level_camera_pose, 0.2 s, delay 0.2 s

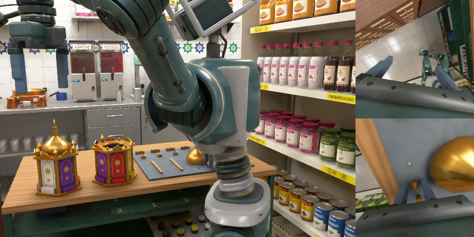R 146 510 1480, 1 100 0, -33 0 94, 34. L -276 54 659, 0 100 0, 31 0 95, 110. Base. Camera 538, 0 19 98, 100 1 0
R537627620501600500467500594034 L431513415500600500531500595110 B500500500

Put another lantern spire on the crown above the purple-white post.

R537627620501600500467500594000
